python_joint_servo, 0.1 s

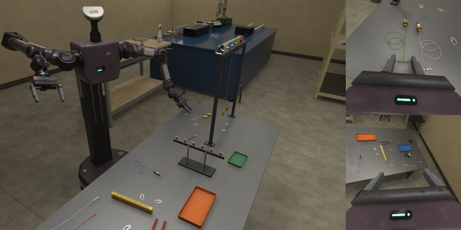R joints 55 132 -45 134 -39 0 -74, 425 -470 464, 77 -16 -61, 2 -96 28, 110. L joints 50 77 -129 76 35 -22 -65, 394 623 15, 72 35 -60, 43 -90 0, 43. Torso joints 789. Base. Camera 1581 -791 979, -61 62 -48, 70 71 3
right.servo_j([0.955, 2.311, -0.787, 2.347, -0.682, -0.002, -1.299])
right.gripper.move(0.110)
left.servo_j([0.867, 1.347, -2.244, 1.326, 0.613, -0.382, -1.129])
left.gripper.move(0.043)
torso.move(0.789)
base.move(0.000, 0.000, 0.000)

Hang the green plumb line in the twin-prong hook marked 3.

right.servo_j([0.954, 2.310, -0.784, 2.347, -0.684, -0.002, -1.297])
left.servo_j([0.865, 1.342, -2.244, 1.319, 0.611, -0.379, -1.123])
left.gripper.move(0.022)
